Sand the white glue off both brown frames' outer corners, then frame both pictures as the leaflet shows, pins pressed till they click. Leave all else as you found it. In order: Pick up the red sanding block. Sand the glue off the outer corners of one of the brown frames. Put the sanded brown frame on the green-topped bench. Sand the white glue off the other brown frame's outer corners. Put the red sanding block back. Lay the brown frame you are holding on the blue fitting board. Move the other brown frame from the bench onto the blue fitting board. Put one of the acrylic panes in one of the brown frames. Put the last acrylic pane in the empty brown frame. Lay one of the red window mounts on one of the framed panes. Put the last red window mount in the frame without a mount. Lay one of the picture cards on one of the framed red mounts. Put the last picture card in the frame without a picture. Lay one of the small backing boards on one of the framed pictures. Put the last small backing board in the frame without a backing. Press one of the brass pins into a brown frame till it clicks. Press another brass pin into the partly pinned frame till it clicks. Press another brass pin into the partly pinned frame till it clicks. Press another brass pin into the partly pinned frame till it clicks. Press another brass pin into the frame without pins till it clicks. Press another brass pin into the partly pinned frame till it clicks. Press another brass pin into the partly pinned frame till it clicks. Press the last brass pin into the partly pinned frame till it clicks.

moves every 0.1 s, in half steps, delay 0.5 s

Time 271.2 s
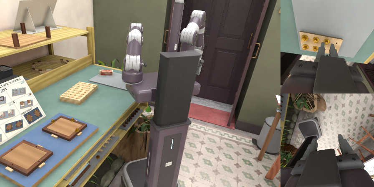C527 R618655648500600500593500537071e597541612 L499679666500600500538500592020e498569621

hold
hold
L500508497
L500518497
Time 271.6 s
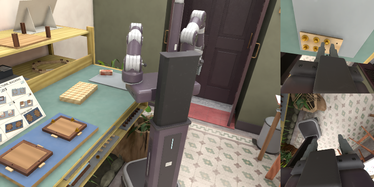C527 R618655648500600500593500537071e597541612 L498679666500600500538500592020e498568621

L498528497
L498532497500500500500
L499528498
L500520497
hold
